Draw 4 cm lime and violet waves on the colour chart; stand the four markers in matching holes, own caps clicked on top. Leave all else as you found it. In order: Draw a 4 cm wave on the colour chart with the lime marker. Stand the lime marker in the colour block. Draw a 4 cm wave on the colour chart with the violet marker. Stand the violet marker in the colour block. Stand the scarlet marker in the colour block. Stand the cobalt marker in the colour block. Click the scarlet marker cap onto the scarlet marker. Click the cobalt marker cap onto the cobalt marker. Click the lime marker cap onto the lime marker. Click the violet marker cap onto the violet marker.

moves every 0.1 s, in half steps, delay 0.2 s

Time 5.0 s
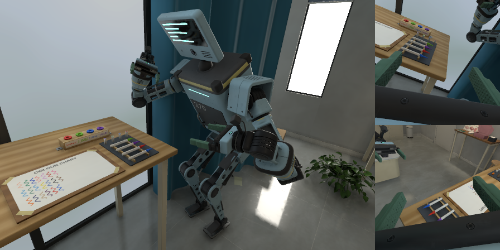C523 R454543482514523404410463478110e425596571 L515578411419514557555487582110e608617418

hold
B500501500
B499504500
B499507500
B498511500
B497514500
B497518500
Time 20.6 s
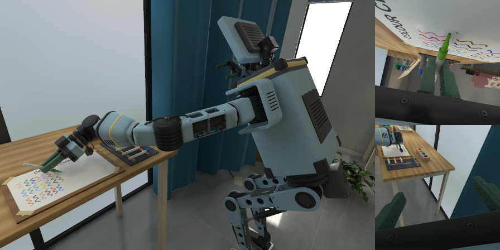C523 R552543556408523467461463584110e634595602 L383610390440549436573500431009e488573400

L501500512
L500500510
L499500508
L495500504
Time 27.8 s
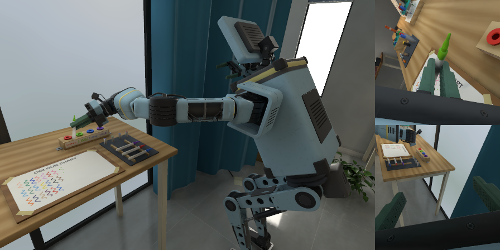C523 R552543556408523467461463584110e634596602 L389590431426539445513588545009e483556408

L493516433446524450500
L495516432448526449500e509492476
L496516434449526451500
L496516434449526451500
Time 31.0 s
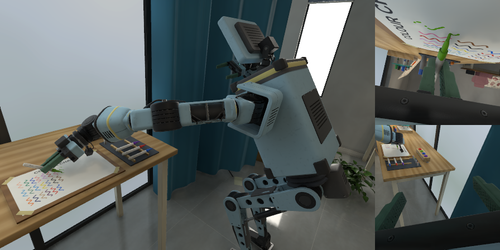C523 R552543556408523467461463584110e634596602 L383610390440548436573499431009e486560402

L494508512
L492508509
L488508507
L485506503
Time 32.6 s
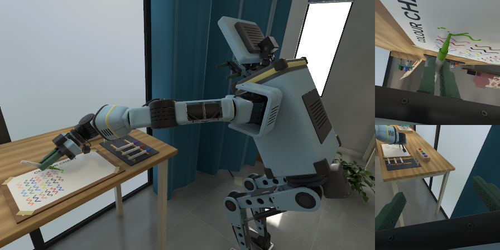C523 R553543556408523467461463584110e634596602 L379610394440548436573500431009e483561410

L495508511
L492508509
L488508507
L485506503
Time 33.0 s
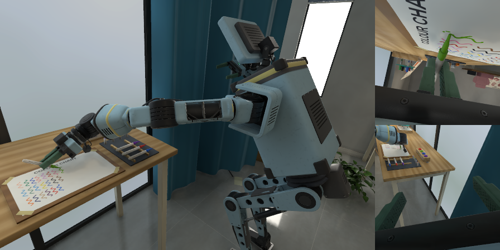C523 R553543556408523467461463584110e634596602 L378610396440549436573499431009e482561412

L490494500
L494482499
L499482498
hold
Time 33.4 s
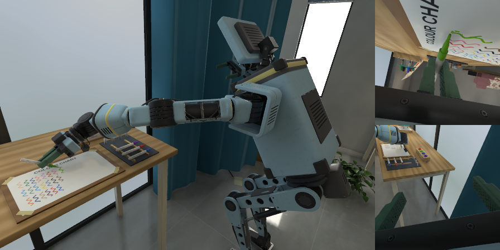C523 R552543556408524467461463584110e634596602 L376609396440549436573500431009e482561414

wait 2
L500500500
L501496502
L501474502
L502454506504496505500
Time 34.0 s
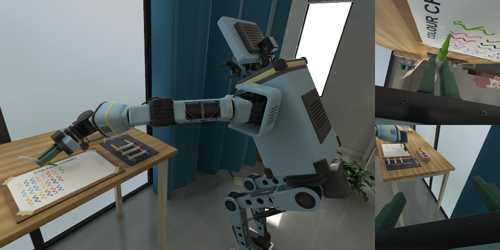C523 R552543556408523467461463584110e634596602 L376608396440548436573500431009e482561413

L507450522518488521500
L512458543532480536500
L516470555542472544500e505484489
L519482563548470549500e501490494
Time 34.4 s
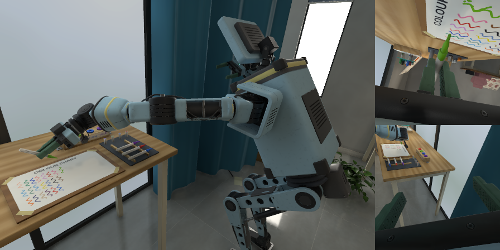C523 R552543556408523467461463584110e634596602 L377599400439548437576514436009e483556409

L518490566549470551500e504496495
L519490563551470552500e500498500
L518490566552470551500
L518490566554470550500
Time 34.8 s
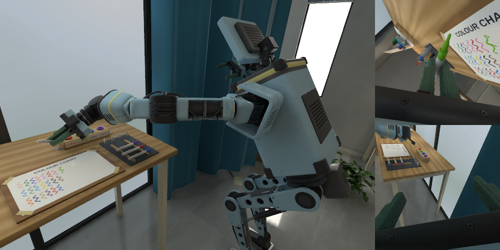C523 R552543556408524467460463584110e633596603 L381595413434546440573561467009e483555409

L518490566554470547500
L518490566554472547500
L518488566555472549500
L519490563557472547500
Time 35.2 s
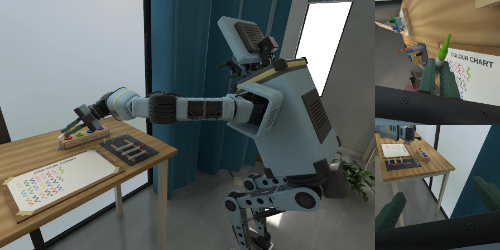C523 R552543556408524467461463584110e634596602 L385592428430545444546588513009e483556411

L519490563558472545500
L519490563558474545500e494498522
L518488566559474543500e493502525
L518488566561474542500e493506528
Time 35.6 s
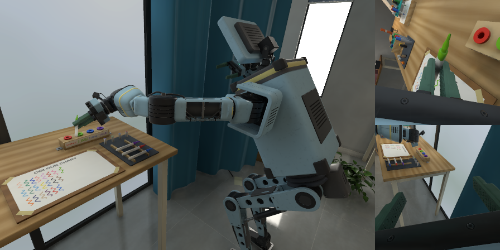C523 R552543556408524467461463584110e634595602 L390590442426543448507582557009e481557415

L517490564561474542500
L514490559561474542500
L508498551558476539500
L500502537552480534500
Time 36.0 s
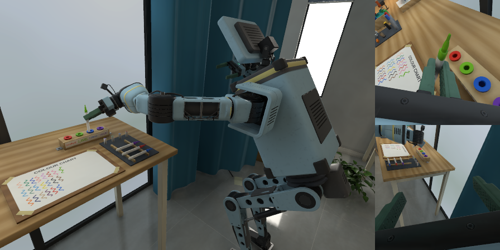C523 R552543556408524467461463584110e634595602 L394588456422541452471545585009e480559421

L487508517541484525500
L482510503526490515500
L487508499513496508500
hold
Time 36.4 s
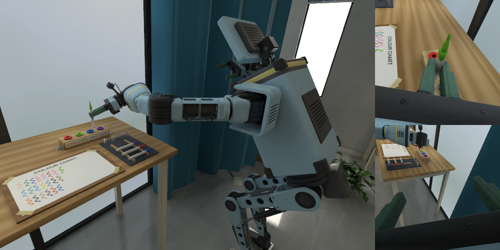C523 R552543556408524467461463584110e634596602 L392589463420540455453506588009e480562424

L499500498
L500500497500500500500
L498500497
L485502493
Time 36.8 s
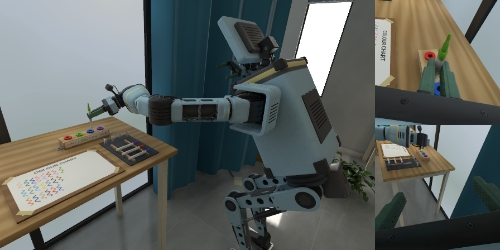C523 R552543556408523467461463584110e634596602 L391589463419539456452501588009e480562424

L471502487502500499500
L460504482
L457506482502500499500
L463512487502500499500
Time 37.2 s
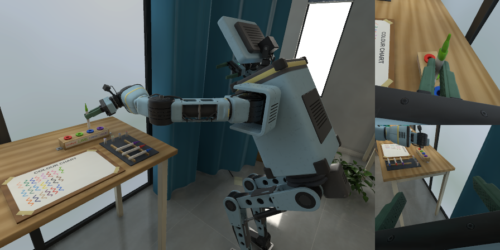C523 R552543556408523467461463584110e634596602 L387590460420540456452501588009e480562426

L473516490502500499500
L484516495e500498510
L490516497e499494508
L496516498e498496507
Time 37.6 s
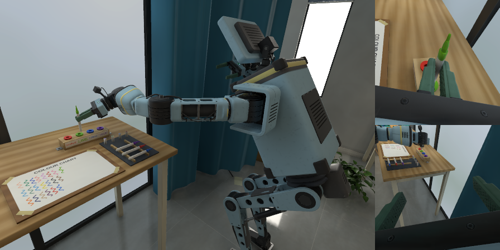C523 R552543556408524467461463584110e634595602 L380593458421541456452501588009e479563429

L500522500e500502503
L500528500
L500534500
L500532500
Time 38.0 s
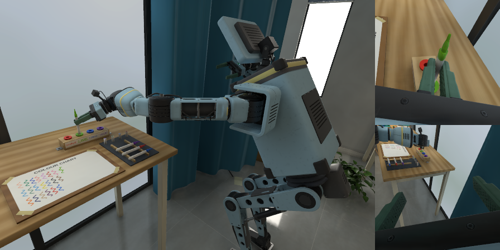C523 R552543556408524467461463584110e634596602 L379597457420541456452501588009e479563430

L500526500
L500520500
L500514500
hold
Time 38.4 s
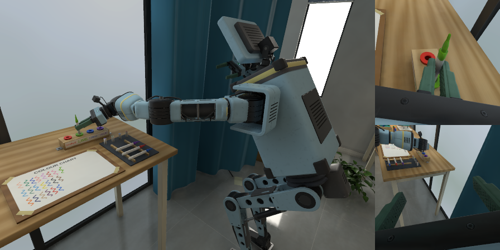C523 R552543556408524467461463584110e634596602 L379603457420541456452501588009e479565431

hold
L500504500500500497519
hold
L500502500500500500500
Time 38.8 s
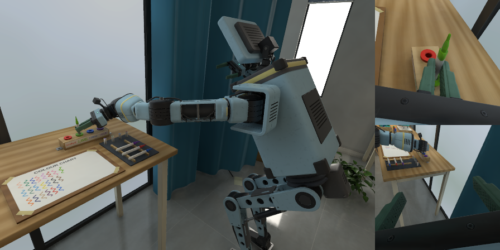C523 R552543556408523467461463584110e634596602 L379604457420541456452501588014e479566431

hold
L511494505
L528486514
L544478520492502493500
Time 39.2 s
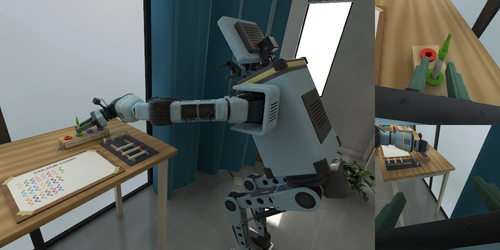C523 R552543556408524467461463584110e634596602 L380604458420541456452501588028e479566431

L557478517481508481500
L561484509471516467500
L556492499461522457500
L550498491457528452500
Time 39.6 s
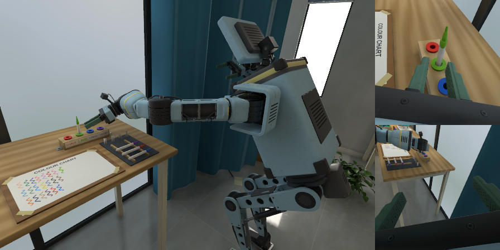C523 R552543556408523467460463584110e634596602 L390600461422545456457513589028e479564427

L548500487455532449500e504474475
L548500487458534449500e503474478
L548502487461536450500
L546502489463538450500
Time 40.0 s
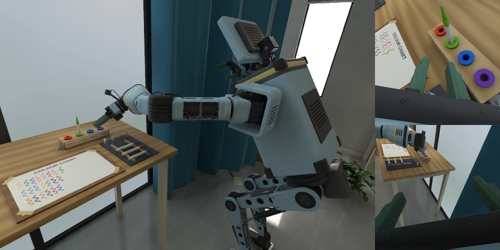C523 R552543556408523467461463584110e634595602 L402599459432559455494556583028e480557419

L546500489465540449500
L546500489466542450500
L549500489469546451500
L549500489472548451500
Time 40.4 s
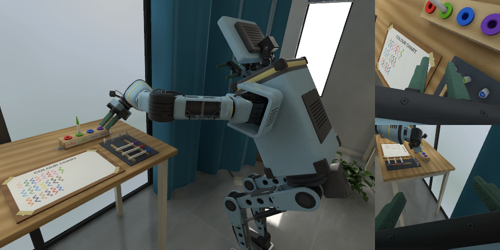C523 R552543556408523467460463584110e634596602 L412599457443570457541569560028e482554414

L547500490475550452500
L547500490477550455500
L549500489480552455500
Re500502500 L549498489482556456500e512490472
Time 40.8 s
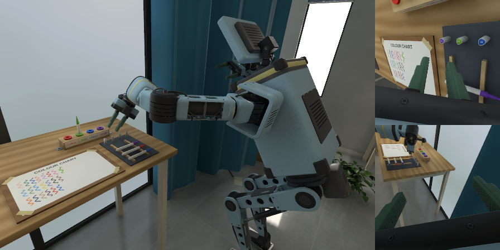C523 R552543556408523467461463584110e634596602 L423599454455581461580556523028e484553407

L547498490484558457500e513490473
L547502490485560459500
L546508489488560459500
L540512490493558463500
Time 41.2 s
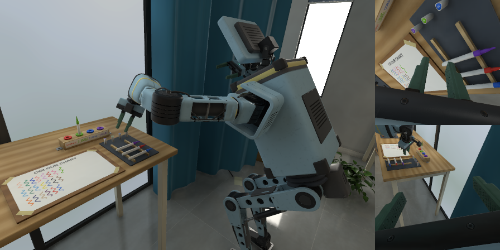C523 R552543556408523467461463584110e634596602 L434599452467589468594527478028e487552401

L533520491496554468500
L523528491497546475500
L511534492498532484500
L504528495500518490500
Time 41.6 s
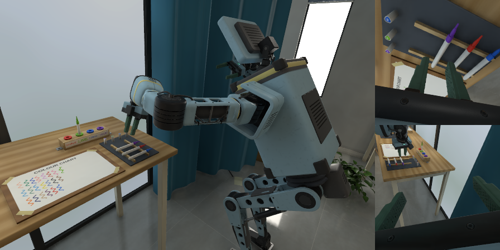C523 R552543556408523467461463584110e634596602 L441603450477594475581504442028e489553395

L500514497
hold
L499500498500500500500
hold
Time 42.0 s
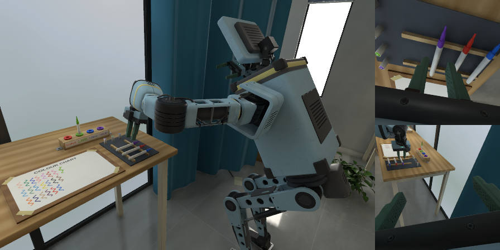C523 R552543556408524467461463584110e634596602 L442607449480595477576500435028e490555394

hold
L496514498
L491530494
L490536490
